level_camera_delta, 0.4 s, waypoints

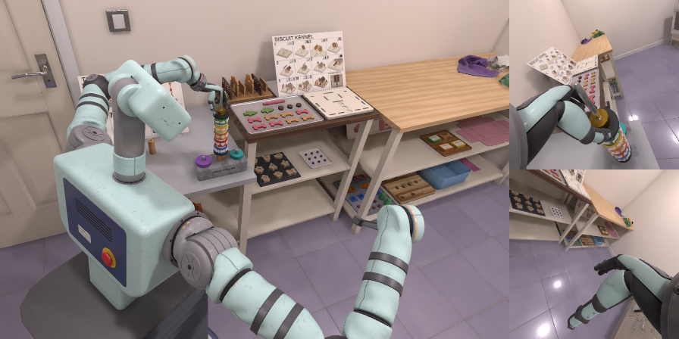R 380 675 517, 0 100 0, 63 0 78, 81, tips 13 -10 103, 18 89 104, 3 90 105. L -76 650 1075, 27 93 -23, -69 2 -73, 25, tips 13 -13 105, 13 -66 105, 6 -36 58. Base. Camera 942, 5 65 75, 100 -8 0

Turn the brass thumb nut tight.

R500500500500500500500t500500500i500500500 L500500499501423499501t500501500i500499500m500500504 B500500500
